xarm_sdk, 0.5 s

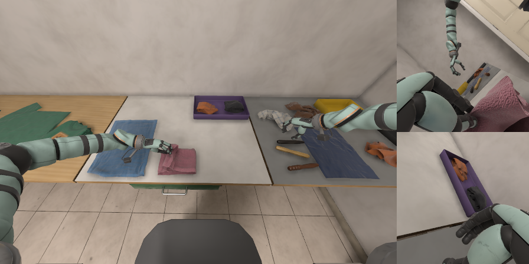R 498 -415 977, 3 1 -100, 86 51 3, 32, tips 13 17 104, 17 61 105, 3 62 105. L 439 137 917, 1 -60 -80, -1 80 -60, 2, tips 12 -31 104, 18 -45 106, 2 -46 107. Base. Head 0 45. Camera 106 -1 1437, 66 0 -75, 0 -100 0
right.set_servo_cartesian([497.9, -414.9, 976.5, 178.1, 0.2, 120.9])
right.set_gripper_position(336)
right.move_thumb(12.9, 17.1, 104.1)
right.move_index(17.4, 61.5, 105.0)
right.move_middle(3.4, 61.6, 105.2)
left.set_servo_cartesian([438.8, 136.6, 916.7, -143.3, 0.4, -179.1])
left.set_gripper_position(17)
left.move_thumb(12.4, -31.4, 104.1)
left.move_index(18.2, -44.8, 106.3)
left.move_middle(2.5, -46.4, 106.7)
base.move(0.0, 0.0, 0.0)
head.move(-0.1, 45.1)

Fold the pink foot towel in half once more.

right.set_servo_cartesian([497.9, -415.0, 976.5, 178.1, 0.1, 120.9])
right.set_gripper_position(337)
right.move_thumb(12.8, 17.2, 104.1)
right.move_index(17.3, 62.3, 105.1)
right.move_middle(3.7, 61.7, 105.4)
left.set_servo_cartesian([438.8, 174.5, 872.2, -140.2, 0.1, -179.1])
left.set_gripper_position(0)
left.move_thumb(18.5, -71.1, 79.2)
left.move_index(13.9, -13.3, 87.1)
left.move_middle(4.6, -29.9, 96.8)
base.move(0.1, 0.1, 0.0)
